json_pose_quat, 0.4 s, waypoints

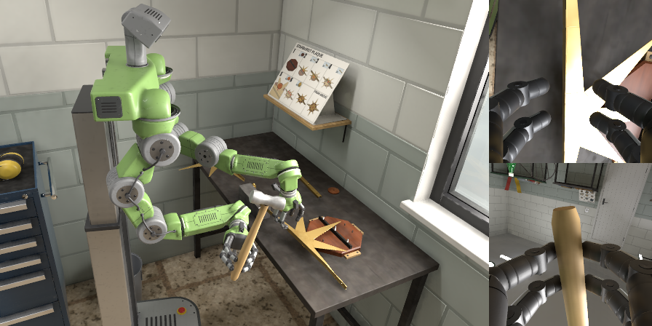R 298 -399 1020, -18 -98 0, 97 -17 -20, 17, tips 18 -17 146, 18 16 146, -18 19 146, -18 -14 146. L 558 -94 929, 17 19 -97, 90 38 23, 40, tips 18 28 147, 18 -28 146, -18 -28 147, -18 28 147. Base. Camera 90 -1290 1864, 20 85 -48, 98 -20 5
{"right": {"position": [0.298, -0.399, 1.020], "rotation": [0.397, 0.496, 0.505, -0.584], "gripper": 0.017, "thumb": [0.018, -0.017, 0.146], "index": [0.018, 0.016, 0.146], "middle": [-0.018, 0.019, 0.146], "ring": [-0.018, -0.014, 0.146]}, "left": {"position": [0.558, -0.094, 0.929], "rotation": [0.018, 0.543, 0.830, 0.124], "gripper": 0.040, "thumb": [0.018, 0.028, 0.147], "index": [0.018, -0.028, 0.146], "middle": [-0.018, -0.028, 0.147], "ring": [-0.018, 0.028, 0.147]}, "base": [0.000, 0.000, 0.000]}

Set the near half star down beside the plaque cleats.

{"right": {"position": [0.298, -0.399, 1.022], "rotation": [0.401, 0.499, 0.502, -0.581], "gripper": 0.002, "thumb": [0.019, 0.018, 0.126], "index": [0.017, -0.027, 0.120], "middle": [-0.019, -0.031, 0.106], "ring": [-0.019, 0.026, 0.120]}, "left": {"position": [0.559, -0.095, 0.929], "rotation": [0.016, 0.546, 0.828, 0.124], "thumb": [0.018, 0.027, 0.147], "index": [0.018, -0.027, 0.147], "middle": [-0.018, -0.027, 0.147]}, "base": [-0.055, 0.013, -0.004]}
